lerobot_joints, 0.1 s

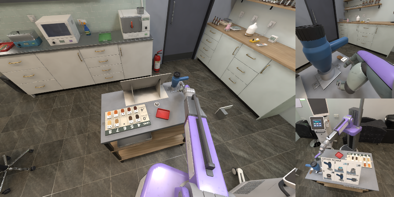R joints -9 78 154 1 -26 53, 832 157 69, 33 55 -77, 85 -52 -1, 23, tips 15 18 122, 15 77 123, 6 36 86, -8 31 79, -18 32 70. Torso joints 663. Base. Head 20 50. Camera 29 198 818, 60 22 -77, 34 -94 0
{"j1.pos": -8.7, "j2.pos": 78.4, "j3.pos": 154.1, "j4.pos": 0.9, "j5.pos": -26.4, "j6.pos": 53.4, "grip.pos": 25, "thumb_x.pos": 15.1, "thumb_y.pos": 18.2, "thumb_z.pos": 121.8, "index_x.pos": 15.3, "index_y.pos": 76.5, "index_z.pos": 123.0, "middle_x.pos": 6.5, "middle_y.pos": 36.2, "middle_z.pos": 86.5, "ring_x.pos": -8.5, "ring_y.pos": 31.4, "ring_z.pos": 78.5, "little_x.pos": -17.9, "little_y.pos": 32.4, "little_z.pos": 70.1, "t1.pos": 662.6, "forward.pos": 0.0, "left.pos": 0.0, "turn_left.pos": 0.0, "pan.pos": 19.9, "tilt.pos": 50.0}

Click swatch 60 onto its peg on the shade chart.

{"j1.pos": -5.1, "j2.pos": 79.0, "j3.pos": 193.9, "j4.pos": 9.7, "j5.pos": -27.3, "j6.pos": 42.3, "grip.pos": 25, "thumb_x.pos": 15.2, "thumb_y.pos": 17.9, "thumb_z.pos": 121.8, "index_x.pos": 15.2, "index_y.pos": 76.6, "index_z.pos": 123.0, "middle_x.pos": 6.5, "middle_y.pos": 36.2, "middle_z.pos": 86.3, "ring_x.pos": -8.3, "ring_y.pos": 31.5, "ring_z.pos": 77.1, "little_x.pos": -17.5, "little_y.pos": 32.9, "little_z.pos": 70.1, "t1.pos": 662.6, "forward.pos": 0.0, "left.pos": 0.0, "turn_left.pos": 0.0, "pan.pos": 19.9, "tilt.pos": 50.0}
